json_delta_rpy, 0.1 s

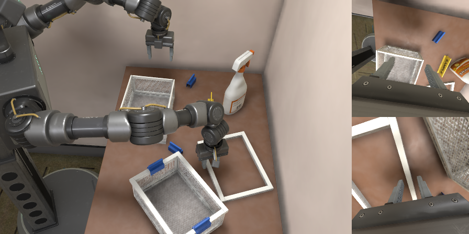R 645 -430 50, 0 0 -100, -99 11 0, 36. L 616 40 224, 0 -1 -100, 87 -49 1, 80. Base. Camera 251 -1039 1166, 24 60 -76, 93 -37 1

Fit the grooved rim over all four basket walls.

{}
